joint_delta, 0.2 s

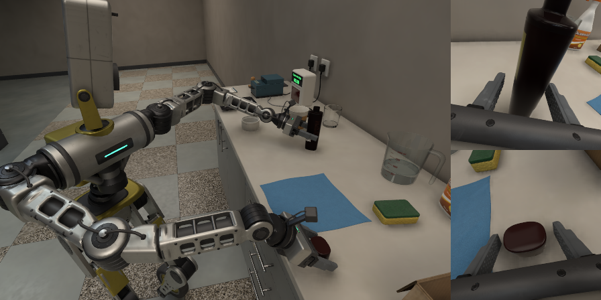R joints 79 -3 -75 44 -110 41 1, 675 119 23, 56 55 -62, 70 -72 0, 81. L joints 71 97 -87 88 -66 -1 -21, 502 618 71, 95 16 -26, 17 -99 0, 64. Torso joints 341. Camera 730 -335 550, -50 70 -51, 83 56 -4

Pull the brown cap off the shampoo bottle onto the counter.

R500504499507498501505500 L499502500503500499500500
